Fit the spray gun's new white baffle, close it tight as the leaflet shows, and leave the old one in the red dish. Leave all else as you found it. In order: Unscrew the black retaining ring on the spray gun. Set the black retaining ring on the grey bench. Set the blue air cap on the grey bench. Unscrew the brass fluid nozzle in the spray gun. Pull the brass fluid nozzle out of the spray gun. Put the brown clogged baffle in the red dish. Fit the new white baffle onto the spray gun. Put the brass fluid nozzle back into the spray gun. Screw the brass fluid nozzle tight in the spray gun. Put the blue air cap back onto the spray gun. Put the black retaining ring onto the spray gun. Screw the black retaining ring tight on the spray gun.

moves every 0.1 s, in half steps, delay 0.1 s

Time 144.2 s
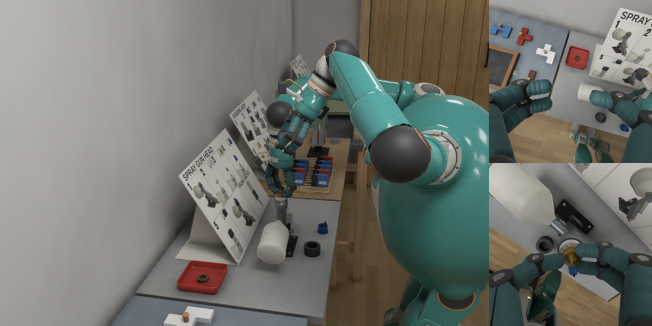C521 R516631546500600500462500592012t500485628i512514631m488514630e554568611 L513579496444583502503500600042t500531629i512471630m488471630e557559426

R500504502500552500500m500489494
R500504502500540500500
R500500500500480500500
hold
R502500500500486500500
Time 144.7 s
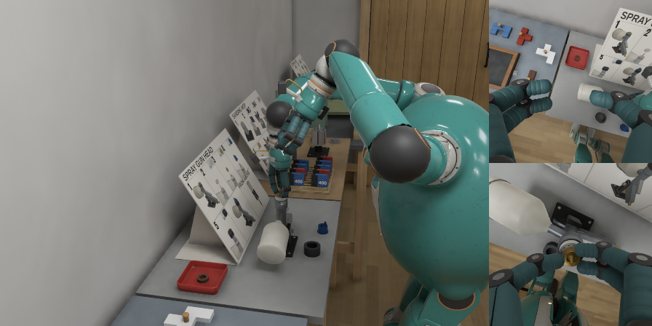C521 R516631546500600500472500596012t500485628i512513631m488514630e554567610 L513579496444583502503500600042t500531629i512471630m488471630e557559426

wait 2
Rt500506497i500495497m500494497
R500500500500498500500t500499500i500499500m500499500
Rt500498500i500502500m500502500
R500502500500492500500t500497500i500503500m500503500
R502502500500456498500t500496500i500505500m500505500
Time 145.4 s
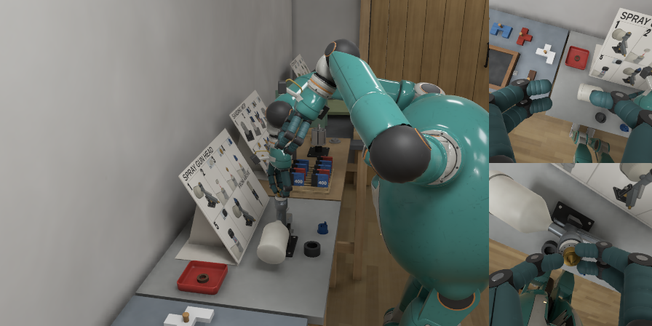C521 R516631546500600500471500596014t500483628i512514631m488515631e554568610 L513579496444583502503500600042t500531629i512471630m488471630e557559426

R502500500500416498500t500496500e498508501
R500500500500396500500t500498500i500505500
R500500500500400500500t500499501
R500500500500436500500
hold
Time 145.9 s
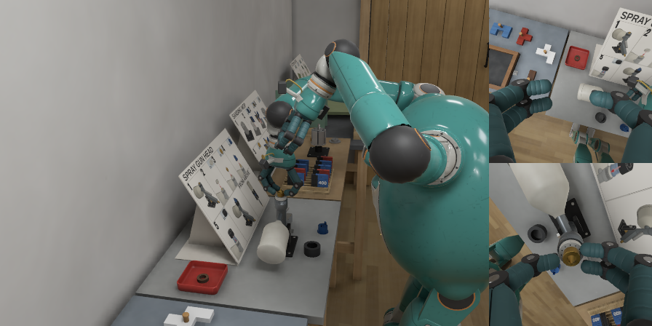C521 R516631547500600500414500550023t500479629i512520631m488520631e553571611 L513579496444583502503500600042t500531629i512471630m488471630e557559426

R500500500
hold
Rt500505500i500495500m500496500
Rt500506500m500495500
Ri500494500m500495500
Rt500501500i500495500m500495500
